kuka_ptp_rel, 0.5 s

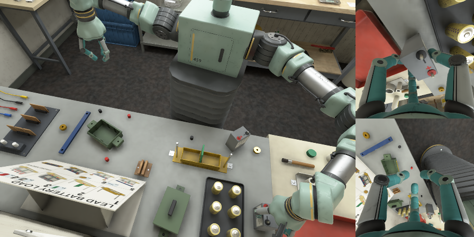R joints 154 77 -119 126 -114 140 42, 290 -386 298, 0 0 -100, -70 71 0, 27, tips 0 -22 146, 19 11 147, -19 10 146. L joints 95 52 -103 79 -115 98 -80, 551 389 80, 0 0 -100, 22 -98 0, 41, tips 0 39 147, 15 -18 142, -16 -18 142. Torso joints 368. Base. Camera 762 124 776, -54 -20 -82, -38 92 2

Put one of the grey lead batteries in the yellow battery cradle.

R: PTP_REL {A1 0.23, A2 0.20, A3 -0.03, A4 0.14, A5 -0.14, A6 0.27, A7 -0.16}
L: PTP_REL {A1 4.60, A2 0.29, A3 -0.68, A4 1.10, A5 0.23, A6 4.24, A7 -2.38}
L: GRIP(26.0)
L: SET_index({index_x 5.2, index_y 3.8, index_z 1.1})
L: SET_middle({middle_x -5.7, middle_y 3.8, middle_z 1.8})
